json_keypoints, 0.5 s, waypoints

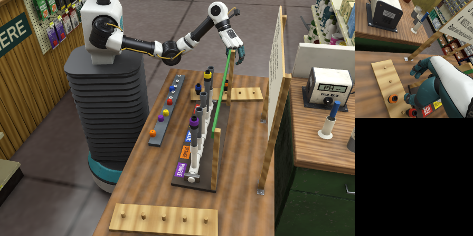R 634 -259 193, 1 -1 -100, 59 -80 1, 45, tips 15 16 125, 23 77 126, 7 77 126, -10 40 66, -21 39 59. Base. Camera 405 -1481 906, -2 76 -65, 100 0 -3
{"arm": {"points": [633.1, -257.2, 313.1, 614.8, -232.2, 192.6, 653.7, -284.9, 193.6], "thumb": [14.5, 16.3, 124.9], "index": [23.5, 76.8, 125.7], "middle": [6.6, 76.8, 125.5], "ring": [-9.9, 40.2, 66.1], "little": [-21.4, 38.8, 59.3]}, "base": [0.0, 0.0, 0.000]}

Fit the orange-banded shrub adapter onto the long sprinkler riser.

{"arm": {"points": [612.3, -250.6, 217.1, 597.4, -221.2, 97.1, 627.0, -279.9, 97.1], "thumb": [14.6, 15.7, 124.8], "middle": [6.6, 76.7, 125.6], "ring": [-10.0, 39.9, 65.8], "little": [-20.6, 38.9, 59.2]}, "base": [0.0, -0.1, 0.000]}
